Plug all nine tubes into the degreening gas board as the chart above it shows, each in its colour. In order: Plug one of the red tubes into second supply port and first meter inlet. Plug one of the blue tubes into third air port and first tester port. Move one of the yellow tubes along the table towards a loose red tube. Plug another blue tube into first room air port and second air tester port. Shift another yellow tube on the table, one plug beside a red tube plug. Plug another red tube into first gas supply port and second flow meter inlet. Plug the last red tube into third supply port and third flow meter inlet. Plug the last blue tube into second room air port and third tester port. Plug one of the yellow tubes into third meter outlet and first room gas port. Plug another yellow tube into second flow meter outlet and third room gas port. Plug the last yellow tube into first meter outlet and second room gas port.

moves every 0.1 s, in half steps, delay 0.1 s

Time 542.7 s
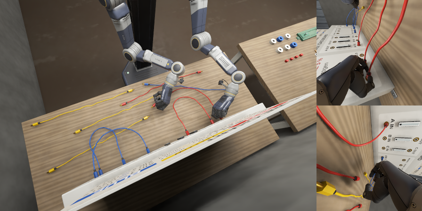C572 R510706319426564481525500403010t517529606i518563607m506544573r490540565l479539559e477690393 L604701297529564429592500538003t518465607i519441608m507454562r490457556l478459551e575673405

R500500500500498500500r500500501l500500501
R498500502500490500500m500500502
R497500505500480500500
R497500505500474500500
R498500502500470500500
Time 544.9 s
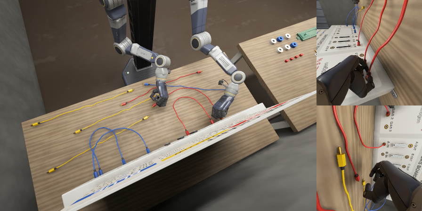C572 R510706319443564449566500425011t517528606i518566607m506544574r490540566l479539560e461695407 L604701297529564429592500538003t518465607i519441608m507454562r490457556l478459551e575673405

R498530500505500505500
R498556498510500508500
R498554498508500507500
R500540500505500503500t500504500i500496500
R500524502
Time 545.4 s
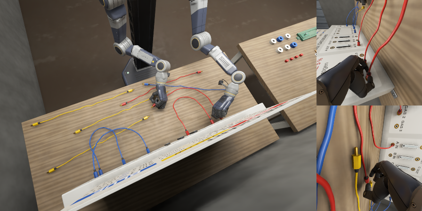C572 R509716319440564453566507425011t517528606i518566607m506544574r490540566l479539560e461695407 L604701297529564429592500538003t518465607i519441608m507454562r490457556l478459551e575673405

Rt500504500i500495500
R498506502t500503500i500495500
hold
Ri501495500
R496508503t500498500i500499500
Rt501505497i501492496m500500499r500500499l500500498
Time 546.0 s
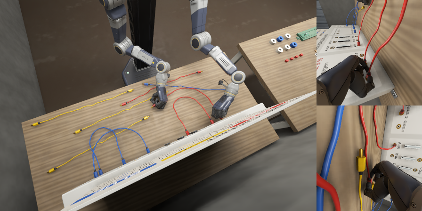C572 R510718319440564452566506425004t517533606i518561608m506543574r490540566l479539560e461695407 L604701297529564429592500538003t518465607i519441608m507454562r490457556l478459551e575673405

R496508503t502514492i503486491m500500497r500500497l500500497
Rt503520488i504481488l501500497
Rt503518489m500500497r500500497l501500497
Rt503519489i504482490m500500497r500500497
R498496502500498502500t503524484i505477485m500500497l500500497
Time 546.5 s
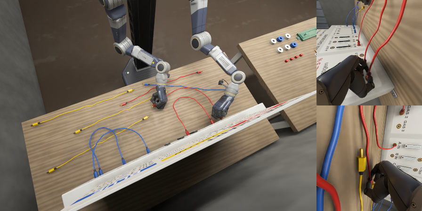C572 R510718319440564453566506425002t518534605i518560606m506543571r491540563l479539557e461695407 L604701297529564429592500538003t518465607i519441608m507454562r490457556l478459551e575673405

R498468500500492502500t503525483i505477484m500500497r500500497
R503438493500486500500t503526482i506476483m500500497l500501498
R507422486500476498500t502522485i505479486m500500497r499500497l500501498
R512416479500466498500t501518488i503483489m500500497l500501498
R515416474500464498500t501516490i503485491m500500497r500501497l500501498
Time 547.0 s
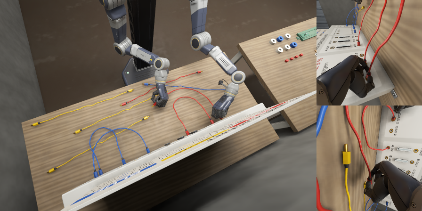C572 R511707317446565446574507433002t519534607i518559608m506544566r491540559l479540553e461695407 L604701297529564429592500538003t518465607i519441608m507454562r490457556l478459551e575673405

R515418474500464498500t501518488i504483489r500501498l500501498
R513420475500464498500t501521486i503480487m500501498
R515428474500462498500t502523483i504478484r500502499l500501499
R517442472500462498500t503526481i506476482
R516460470500464498500t504527480i506475481m500501500
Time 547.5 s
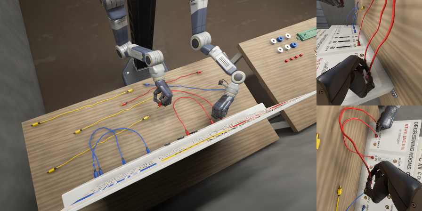C572 R516685309469565431593505463002t518535607i519559608m506544563r490541556l478541551e465693398 L604701297529564429592500538003t518465607i519441608m507454562r490457556l478459551e575673405

R516480470499464496500r499501500
R518498468499464496500i506475480
R519518465500464498500
R519532463500462498500t502524482i506477483
R521538463499462496500t502526479i506475481
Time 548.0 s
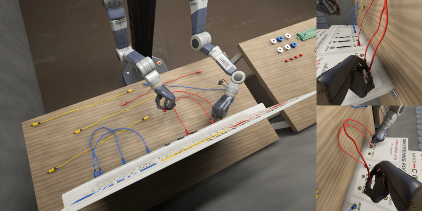C572 R522681300496565424600503497002t519535607i518559608m506545563r490543556l478542550e466690389 L604701297529564429592500538003t518465607i519441608m507454562r490457556l478459551e575673405

R522544459499464496500
R528550447500464498500t501524481i505477483
R532554438500468498500t502526479i506475481
R533552432500476498500
R529544435500482498500
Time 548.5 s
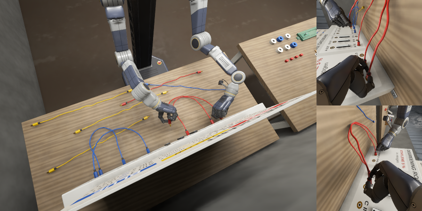C572 R530694286523565427595501530002t519535607i519559608m506545563r490543556l478542550e465685378 L604701297529564429592500538003t518465607i519441608m507454562r490457556l478459551e575673405

R524532450500488498500
R518520468
R509508486
R502502500t500524482i505477483
Rt500520485i504480486m500500498r500501498l500501499
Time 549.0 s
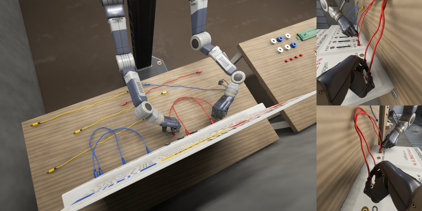C572 R535702274530565430592499539002t519535607i518559608m506545563r490543556l478542550e469678367 L604701297529564429592500538003t518465607i519441608m507454562r490457556l478459551e575673405

Rt499516489i503484490m500501498
Rt499512491i502487492
Rm500500501r500500501
hold
hold
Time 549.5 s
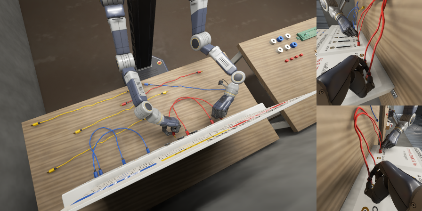C572 R535702274530564430592499539003t517534606i518559608m506546561r490544554l478543549e469678367 L604701297529564429592500538003t518465607i519441608m507454562r490457556l478459551e575673405

R506494491l501499501
R510490481
R509492484
R504498491
R503500495
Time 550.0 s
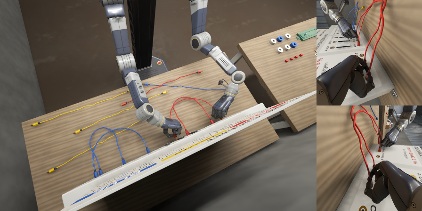C572 R537701271530564430592499539003t517534606i518559608m506546562r490544556l478542550e470675364 L604701297529564429592500538003t518465607i519441608m507454562r490457556l478459551e575673405

R503500495
R501498496
hold
R500498498
R499498496t501513493
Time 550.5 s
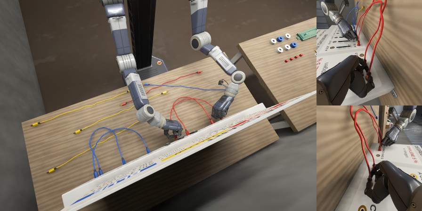C572 R537701270530564430592499539003t517534606i518559608m506546562r490544556l478542550e471674363 L604701297529564429592500538003t518465607i519441608m507454562r490457556l478459551e575673405

R499498496t502514492i503486491
R499498494t502517490i503483489
R500498492t502520488i504481487
R500498492t503522486i505479485
R500498492t503524484i504477483
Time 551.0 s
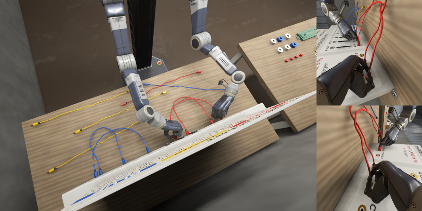C572 R537700269530565430592499539003t517534606i519559608m506546562r490544556l478542550e471673363 L604701297529564429592500538003t518465607i519441608m507454562r490457556l478459551e575673405

R500498492t504526482i505475480
R500498492498500500500
R500496490
hold
hold
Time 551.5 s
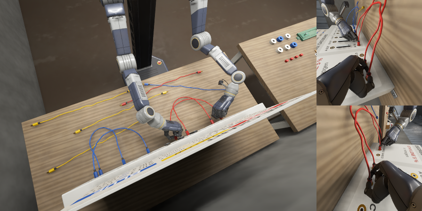C572 R538700269530564430592500540003t518535606i519559608m506546562r490544556l478542550e471672362 L604701297529564429592500538003t518465607i519441608m507454562r490457556l478459551e575673405

R501498494t502523485i504478484 L504496497t501477485i505523483
R499498496t501510495i502489495 L502498500t499490494i502511494
R500498498t500499500i500501500 L500498500t500501500i500499500
R500500500t500498500i499502500 L498498502t500502500i500498500
R500500502t500496501i499504500 Lt500503500i499496500
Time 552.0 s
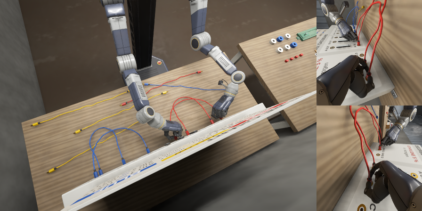C572 R538701268530564430592500539003t518534606i520559608m506546562r490544556l478542550e471673362 L604701297530564429592500539004t518466607i519441608m507454562r490457556l478459551e575674405

R497498507t500501500i499498499m500498512r500497510l501497509 L495498507t499498499i499501500m500502512r500503510l501502509e491500498
R492502522t500505499i500495498m500498511r500497509l501498508 L490500521t499495498i500505499m500502511r500503509l501502508
R489506533t500508497i500492497m500499505r500498504l500499504 L486504532t500494498i501506498m500501505r500501504l501501504
R491504524m500500497r500500497l500501498 L490504522i501504498m500500497r500499497l501499498
R498500509t501504498i501497498m500500497r500500497 Lm500500497r500500497
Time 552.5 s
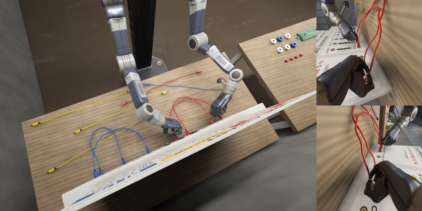C572 R536702272530564429592500539000t517536605i519557607m506543571r490541563l479540557e470676366 L603701301530564429592500539000t517464605i519443607m507456571r490459563l479460557e572677408

R502498498m500500497r500500497l501501498 L500498498m500500497r500500497l500500498
R501498496t500501500i500499500m500500497r500501498l500501498 L502498498m500500497l500500498
R501496494r500501498 L503496495r500499498
R502494491t500502500i500498500m500501498r500501498 L505494493t500498500i500502500m500499498r500499498l500499498
R503492487t500503499i501496499m500501498r500501498l500501498 L508494488t500497499i500503499m500499498l500499498
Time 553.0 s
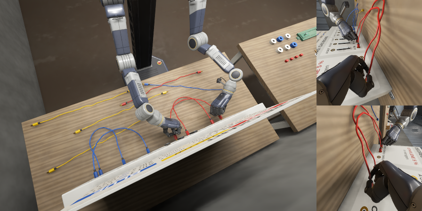C572 R537702272530564430592500539000t518537605i519557607m506543566r490541559l478541553e470676365 L603701300530564429592500539000t518463605i519443606m507456566r490459559l479460554e572677408

R504492481t500504499r500501498 L511494485t500496499i501504499r499499498
R507492474i501495498m500501498r500501498 L514494479t500495498i501505498m500500498l500499498
R507492466t499505499i500494498 L519494472t499494498i501506498r500499498
R508492461t499506498 L522494469
R510492459 L526494466
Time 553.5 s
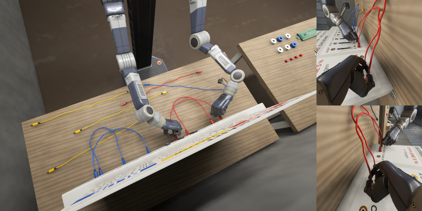C572 R537701270531565430592500540000t519538604i519556606m506545563r490543556l478542551e471673362 L603701299528565429593500537000t521463604i519443605m507455563r490457556l478458551e574673405

R506490462 L526494466
hold
R505488464498504498500
hold
R505490466 L519492475
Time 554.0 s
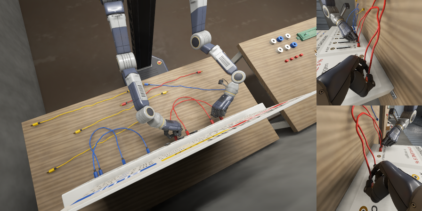C572 R538702270531565431591500541000t520538603i519556605m506545563r490543556l478542551e472671361 L604701298528565429593500537000t522462604i520443605m507456563r490457556l478458551e575672404

R503496483 L508496488
R500502500t499505500 L498500502m500499500
R499504504t498502500i500498500m500499502r500500502l501499501 L495502505t497498499i500502500m500500502r500501502l500501501
R497498507t498495503i499505501m500497505r500497503l501498505 L495498507t497504501i499496501m500501507r500501504l501501503
R491476524500508500500t498491503i498511502m500499509r500497507l500499505 L489476525500492500500t498509502i498491501m499500508r500503507l501503506
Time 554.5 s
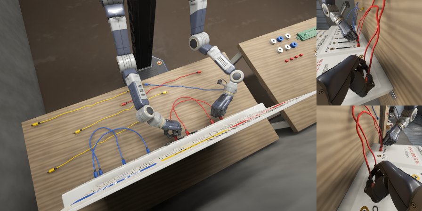C572 R537702270530564430592500539000t519538604i519555606m506545564r490542557l478541552e471674364 L603701298530564429592500539000t519463605i519443606m507455564r490458557l478459551e573675406

R479454545500518500500t499490504i499511502m500500508r500498507l500499504 L477454548500482500500t498510503i498490502m499500506r500502508l501502507
R464446561500524500500t499493501i499507501 L471448567500474500500t499507502i499494501m500500505
R452452561500530500500t500497499i500502500m500500503r500501503l500500502 L473456575500468500500t500503500m500501504
R448472552500534500500l500500502 L480476570500466500500t500500499m500500502l500500501
R445490540500534500500t500500499 L485492563500464500500m500500501l500500501
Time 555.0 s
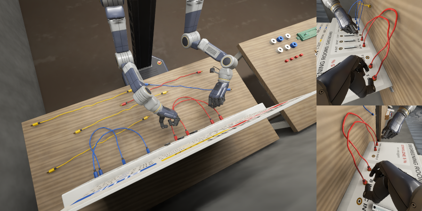C572 R528691283515564425598500520012t517527607i518566608m506544573r490540565l478540557e466684376 L598691314544564437582500558012t517473607i517434608m506457574r490460565l479461559e565685418

R444500534500534500500r500500501 L486500560500464500500
R444500534500534502500 L486502560500464500500
R444500536500532502500l501499501 L487502562500464500500
R442502537498532500500 L487502562500464500500
R442504537498534500500 L486504560500464502500
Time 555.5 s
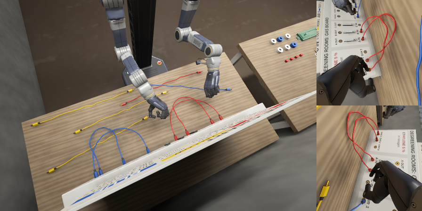C572 R511692293491564424599500488012t517528606i518566608m506543574r490540566l479539559e463692393 L595691332563564456557500582012t517472606i517434608m506456574r490460566l479461560e556693435

R444502536500534500500 L486504560500464502500
R444504536500534500500 L486506560502464500500
R444506536500534502500 L488506560502464500500
R444504536500532502500 L488504562500464500500
R444502536500532500500 L487504562500464500500
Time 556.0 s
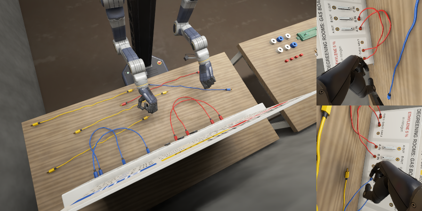C572 R495693303467564431590500457012t517528606i518566608m506543574r490540566l479539559e459695408 L592693349574564480527500596012t517472606i517434608m506456574r490460566l479461560e554695449

R442504537500534500500 L487504562500464500500
R442504537500534502500 L487502562500464500500
R444504536500534502500 L488502560500464500500
R444502536500534500500 L488504560500464500500
R444504534500534500500 L488506560500464500500
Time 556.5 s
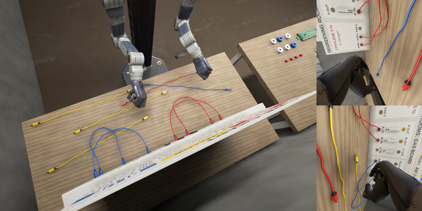C572 R478694314447564445572500430012t517528606i518566608m506543574r490540566l479539559e456695419 L589694367576564505493501600012t517472606i517434608m506456574r490460566l479461560e555695458

R445510532500532500500 L490512557502464500500
R454528522500532500500 L497530546502466500500
R464544512500530502500 L503546532500468500500
R476548503500522502500 L508548519500474500500
R486542501500514500500 L510542510502484500500
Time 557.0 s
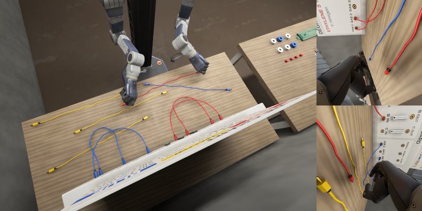C572 R465701320433564463548500413012t517528606i518566608m506543574r490540566l479539559e453694425 L588702380571564529462501592012t517472606i517434608m506456574r490460566l479461560e556695461

R494524501500508500500 L507524505500492500500
hold
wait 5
R498498502
hold
hold
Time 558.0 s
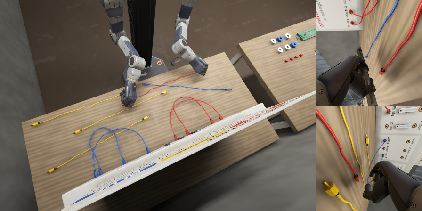C572 R464706320431564466544500410012t517528606i518566608m506543574r490540566l479539559e453694426 L589706381570564532457501590012t517472606i517434608m506456574r490460566l479461560e556695461

hold
R498512500504500501500 L496514501505510503500
R498528500507500503500 L492528502509518504500
R496536503507500505500 L492534502509520504500
R496538503507500503500 L494536499507518503500
R498536502504500501500 L496534501505512503500
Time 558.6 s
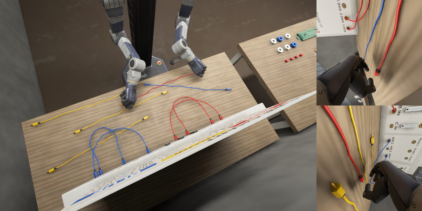C572 R463711320430564469544505410012t517528606i518566608m506543574r490540566l479539559e453694426 L588711380571564528467495594012t517472606i517434608m506456574r490460566l479461560e557694465

R498528502t500504500i500496500 L498530502t500496500i500504500
R500516502t500505500i500495500 L500518502t500495500i501505500
R500506500 L500506502i501505500
R500504502i500495500 L498504502i501505500
Ri500495500 Li500505500
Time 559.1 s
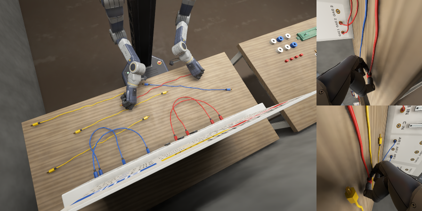C572 R463718320429564470544507411006t517532606i518562608m507543574r490540566l479539559e453694426 L587718380572564526472493596006t517468606i518437608m506456574r490460566l479461560e558694467

R498504502t500501500 Lt500499500i500505500
R498504502t501501499i501497499 Lt501499498i501503498
Rt501510494i502490494m500500498r500500497l500500498 Lt501491495i502510494m500500498r500499498l500500498
Rt502517490i503484489m500500497 Lt502483490i504517489m500500497r500500497l501500497
Rt502519489i504482488m500500497r500500497l501500497 Lt502481489i504518489m500500497
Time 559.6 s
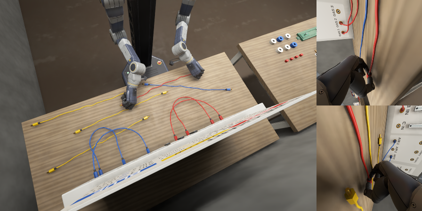C572 R463718320429564470544506410004t518533606i518560608m507543573r490540566l479539559e453694426 L587718380572565526472493596004t518467606i518440607m506456574r490460565l479461559e558694467

Rt503520489i504481489m500500497r500500497l501501497 Lt502480489i504519489m500500497r500500497l501499497
Rm500500497r500500497 Lt502480488m500500497r500500497
R500492502500498502500t504525484i505477484m500500497r500500497l500500498 L498494500502502500500t503475483i505523484m500500497l500500498
R502466502500494500500t503526482i505476483m500500497r500500497l500500498 L495468497502506500500t503474482i505524483m500500497r500500497l500500498
R511442496500486498500t502525483i505478484m500500497l500500498 L493440487500514500500t503473481m500500497l500500498
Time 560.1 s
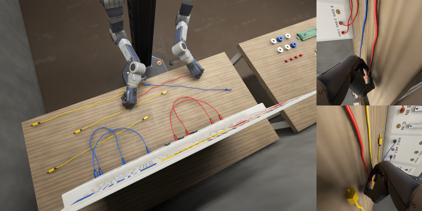C572 R463717320429564470545507411002t518534607i518558608m507543568r490540561l479540555e453694426 L587718380572564526473492596002t518466606i518442608m506456569r491460561l479460555e558694467

R522430487500474500500t501521486i504481487m500500497r500501497l500501498 L489430470498524500500t502477485i504521486m500500497r500499497l500499498
R528428478500466500500t501517489i503484490m500500497l500501498 L491430455498532500500t502481488i503518489m500500497r500499497l500499498
R531432473500464498500t501515491i503486492m500500497r500501497l500501498 L489432449498534500500t501485491i502514491m500500497l500499498
R531434471500464498500t501518489i503483490m500501498 L489434447498534500500t502482489i503517489r499499498l500499498
R529436471500464498500t501521486i504481487r499501499l500501499 L489436449498536500500t502480487i503519487m500499498
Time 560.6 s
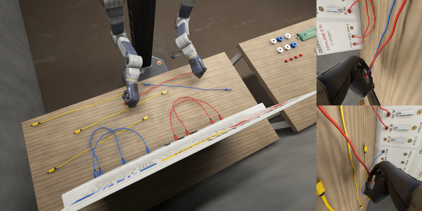C572 R470700315440565453565506424002t518534607i518558608m507543564r491541557l479541552e455695421 L585700370576565507496493600002t518466607i519442609m506456564r491459557l479459552e556695461

R529436471498464498500t502523484i505479485m500502499 L489436449496536501500t503477484i502521484r499498499l500499499
R531436473498464498500t503525482i506477482r499502500 L490436451496534501500t504475482i505523482
R533440473500464498500t504527479i506475479 L489442449498534500500t505473480i506525480
R533452471500464498500 L488452445498536500500e487494437
R537466470500462498500i506475480r500501499 L486466444498536502500i506525480
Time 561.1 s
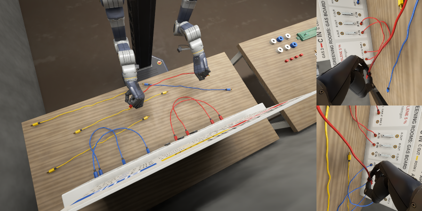C572 R480682306460565435587505451003t518534607i518558608m507546562r490543556l478542551e460695406 L582683354573565481529495596002t517466607i518442608m506455562r490457555l478458550e553695446

R539482469500462498500 L483482440498534502500
R540496469499464496500 L487498437498534500500
R544512468499464496500 L484514436498536500500
R546524466500464498500t502525482i506476482 L484524432496536501500
R548530465500464498500t502525481 L481530430496534501500
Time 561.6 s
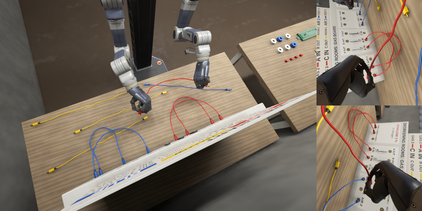C572 R492679296487565425599502485002t519534607i518558608m507546562r490543556l478542551e461692392 L577680335562566457559497580002t519466607i518442608m506455562r490457555l478458550e552692433

R548534465500464498500t501522485i505479485 L481534430498534500500
R548536465498464498500t501523483i505478484 L483538428498536502500
R551538461498464498500t502525481i506476482 L486540425496534503500
R553540450500466498500t502527479i506475480 L493544420496532501500
R549542441500472498500 L503546416498530500500
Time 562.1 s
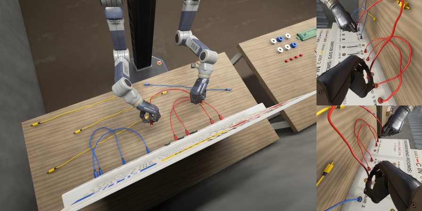C572 R506689285514565425598501519002t519534607i518558608m507546562r490543556l478542551e462688382 L572689313544565438582499557002t519466607i518442608m506455562r490457555l478458550e556689423

R544544438500478498500i506474479 L511546418500522500500
R539540441500484498500 L516542431498516500500
R529530455498490500500 L516532450498510500500
R517518472498494500500 L512520469500506500500
R506506491 L506508489t502473479
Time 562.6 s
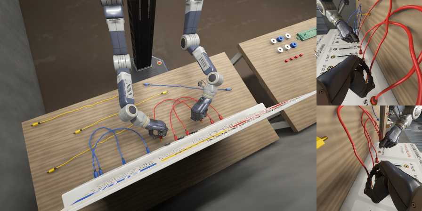C572 R518701268529564429593500538002t518535607i519559608m507546562r490543556l478542551e465677366 L574701292531565430591500540002t519466607i518442608m506455562r490457555l478458550e562679408

Rt502524482i505476482 Lt501475481i505523482
Rt501521486i504479486m500500499r500501499l500501499 Lt500479485i504520486m500499499r500499499l500499499
Rt500517489i503483489m500500498r500501498 L498498502t500483489i503516490m500499498
Rt500513492i503486492m500500499 Lt500486491i502513492m500499499
Rr499500500 Ll500501500
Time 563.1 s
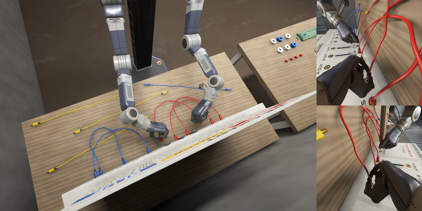C572 R519701267530564429592500539002t518535607i519558609m507546561r490544555l478543550e466676364 L575702290530565430592500539003t518466607i519442609m506455561r490457555l478457550e563678407

hold
Rm500500501r500499501l500499501 Lt502487493m500501501r500500501l501501501
hold
R500498502
R504498497 L504496499
